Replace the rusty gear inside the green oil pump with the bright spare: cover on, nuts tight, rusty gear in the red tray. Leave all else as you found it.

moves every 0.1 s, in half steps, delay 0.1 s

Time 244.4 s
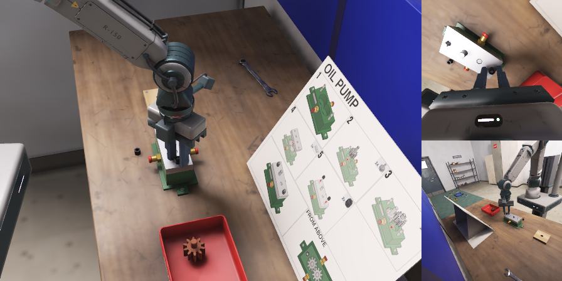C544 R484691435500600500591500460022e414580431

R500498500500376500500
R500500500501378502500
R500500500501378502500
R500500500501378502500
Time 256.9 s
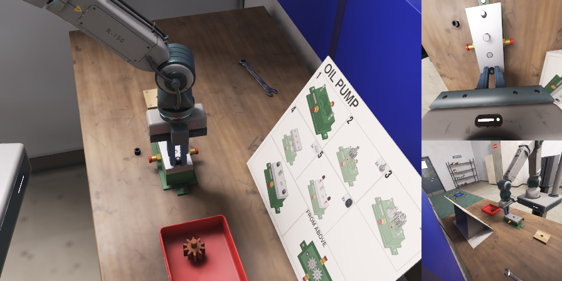C544 R484692435500600500600500500012e415580428

R500498500499622498500
R500498500499622498500
R500498500499616498500
R500498500499606498500
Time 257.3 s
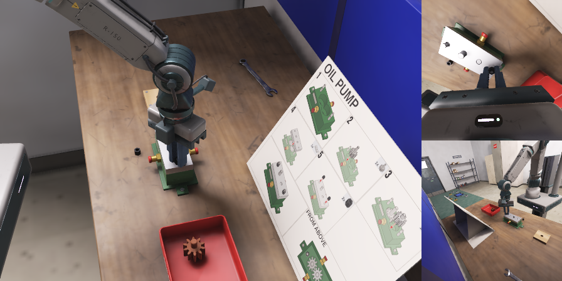C544 R485692435500600501566500424012e413582436

R500498500497588500500
R500498500497572500500
R500498500500554500500
R500500500500538500500
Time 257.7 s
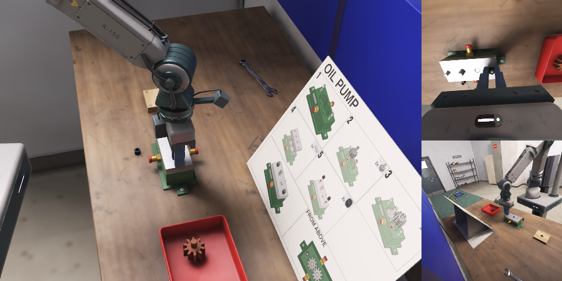C544 R485692435500600500519500402014e412584442

R500500500500524500500e496508518
hold
hold
hold
